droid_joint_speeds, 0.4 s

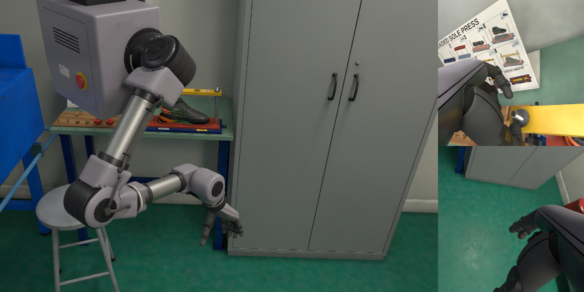R joints -50 6 130 0 -59 0, 143 -299 848, -28 -9 -96, 96 6 -29, 96, tips 15 -12 123, 26 105 124, 5 106 125, -16 106 122, -40 102 103. L joints 19 21 87 -14 -93 68, 510 509 989, 1 -2 -100, -27 -96 1, 22, tips 15 -21 109, 23 -72 109, 5 -44 74, -11 -40 66, -27 -38 59. Torso joints 565. Base. Camera -503 -903 1691, 63 59 -51, 70 -71 4

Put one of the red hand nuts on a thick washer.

[0.00, 0.00, 0.00, 0.00, 0.00, 0.00, 0.00, 0.000, 0.000, 0.000, 0.000, 0.000, 0.000, 0.000, 0.000, 0.000, 0.000, 0.000, 0.000, 0.000, 0.000, 0.000, 0.02, 0.01, 0.05, 0.01, -0.06, -0.02, 0.77, 0.000, 0.000, 0.000, 0.000, 0.000, 0.000, 0.000, 0.000, 0.000, 0.000, 0.000, 0.000, 0.000, 0.000, 0.000, 0.000, 0.000, 0.000, 0.000]
